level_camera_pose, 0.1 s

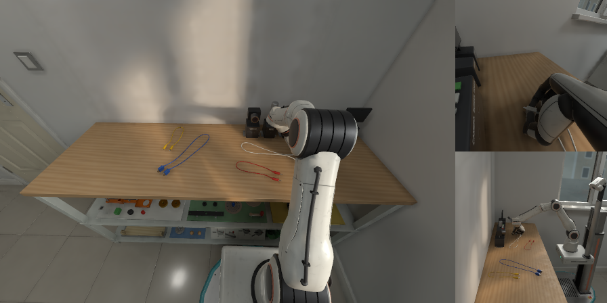R 418 612 607, 33 89 32, 68 1 -73, 0, tips 24 51 154, 26 78 157, 9 62 91, -14 58 81, -31 59 74. Base. Camera 614, 0 71 71, 100 0 0
R605653402533589532568501427000t500500500i500500500m500500500r500500500l500500500 B500500500

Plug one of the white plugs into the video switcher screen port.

R605653402532589533570501428000t501509497i501491496m500500499r499500499l500500499
